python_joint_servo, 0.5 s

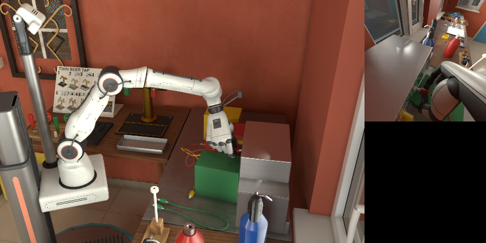R joints 10 29 76 -54 80 103, 735 -227 200, 43 3 -90, -42 -88 -23, 2, tips 24 49 154, 26 81 157, 9 64 89, -14 62 79, -32 60 72. Torso joints 409. Base. Camera 179 -1450 1072, 23 85 -48, 96 -27 -2
arm.servo_j([0.178, 0.500, 1.319, -0.942, 1.388, 1.796])
arm.gripper.move(0.002)
arm.move_thumb(0.024, 0.049, 0.154)
arm.move_index(0.026, 0.081, 0.157)
arm.move_middle(0.009, 0.064, 0.089)
arm.move_ring(-0.014, 0.062, 0.079)
arm.move_little(-0.032, 0.060, 0.072)
torso.move(0.409)
base.move(0.000, 0.000, 0.000)

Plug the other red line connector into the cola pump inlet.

arm.servo_j([0.173, 0.466, 1.375, -0.945, 1.342, 1.837])
arm.gripper.move(0.000)
arm.move_thumb(0.030, 0.079, 0.137)
arm.move_index(0.032, 0.053, 0.138)
arm.move_ring(-0.015, 0.062, 0.078)
arm.move_little(-0.031, 0.060, 0.072)
